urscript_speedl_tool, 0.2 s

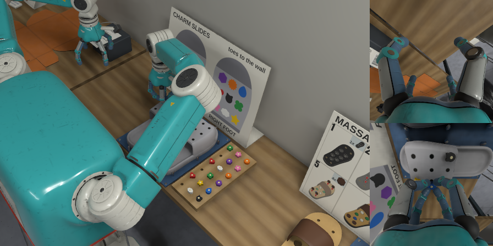R -76 967 1026, 0 100 -1, -100 0 5, 12, tips 0 -12 123, 14 0 123, 0 14 123, -12 0 123. L -311 918 1189, -1 100 0, 67 0 -75, 109, tips 0 61 123, 61 0 123, 0 -61 123, -61 0 123. Base. Camera 1075, -1 73 69, 100 1 0

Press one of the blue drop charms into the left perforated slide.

speedl(in_tool([-0.006, 0.002, 0.011, 0.00, 0.00, 0.00]), a=5) # right
rq_move(255) # right
set_thumb([0.000, 0.000, 0.000]) # right
set_index([0.000, 0.000, 0.000]) # right
set_middle([0.000, 0.000, 0.000]) # right
set_ring([0.000, 0.000, 0.000]) # right
speedl(in_tool([0.000, 0.000, 0.000, 0.00, 0.00, 0.00]), a=5) # left
rq_move(36) # left
set_thumb([0.000, 0.000, 0.000]) # left
set_index([0.000, 0.000, 0.000]) # left
set_middle([0.000, 0.000, 0.000]) # left
set_ring([0.000, 0.000, 0.000]) # left
set_base([0.000, 0.000, 0.00])
